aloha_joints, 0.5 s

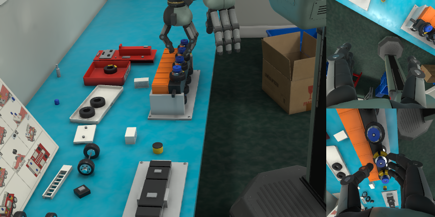R joints 121 16 -115 113 -64 21 35, 456 -44 182, 0 0 -100, -87 50 0, 34, tips 0 -27 145, 23 25 147, 0 25 147, -23 25 146. L joints -27 137 50 124 -74 39 -109, 421 243 318, 0 0 -100, 0 -100 0, 126, tips 0 76 145, 23 -74 147, 0 -74 147, -23 -74 147. Torso joints 689. Base. Camera 826 1428 808, -17 -86 -49, -97 24 -7
[-0.479, 2.386, 0.879, 2.168, -1.284, 0.683, -1.901, 1.00, 0.000, 0.076, 0.145, 0.023, -0.074, 0.147, 0.000, -0.074, 0.147, -0.023, -0.074, 0.147, 2.117, 0.286, -2.007, 1.968, -1.117, 0.372, 0.603, 0.27, 0.000, -0.027, 0.145, 0.023, 0.025, 0.147, 0.000, 0.025, 0.147, -0.023, 0.025, 0.146, 0.689, 0.000, 0.000, 0.000]

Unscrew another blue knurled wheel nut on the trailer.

[-0.479, 2.386, 0.878, 2.167, -1.284, 0.683, -1.902, 1.00, 0.000, 0.076, 0.145, 0.023, -0.074, 0.147, 0.000, -0.074, 0.147, -0.023, -0.074, 0.147, 2.106, 0.284, -2.014, 1.962, -1.113, 0.360, 0.599, 0.27, 0.000, -0.027, 0.145, 0.023, 0.025, 0.147, 0.000, 0.025, 0.147, -0.023, 0.024, 0.146, 0.689, 0.000, 0.000, 0.000]
